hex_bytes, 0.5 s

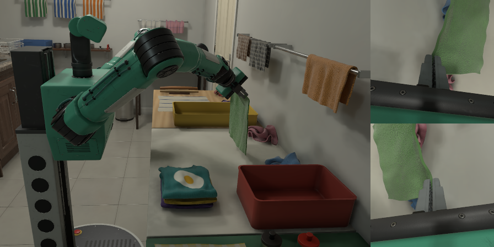R 242 304 1187, 63 57 53, 64 -76 7, 3. L 221 302 1392, 73 56 -39, -63 77 -6, 3. Base. Camera 610, 1 34 94, 100 -3 0

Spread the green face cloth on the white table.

75F684AFB90177B88BF86600976A466FF76477AF88800800800
